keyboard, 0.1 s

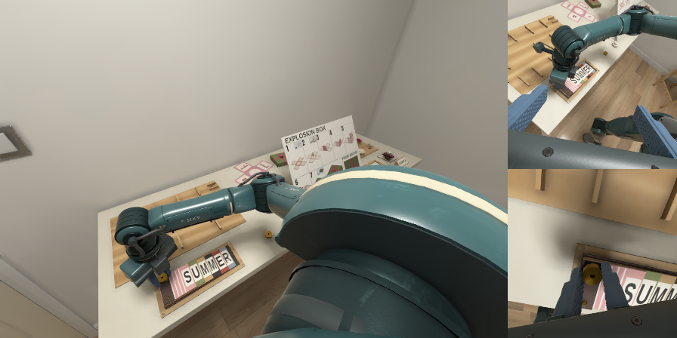R -246 534 259, 0 100 0, 52 0 86, 24. L -280 234 66, 46 61 65, 87 -14 -48, 110. Base. Camera 571, 0 57 82, 100 0 0

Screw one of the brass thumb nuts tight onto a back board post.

R> e12 x12
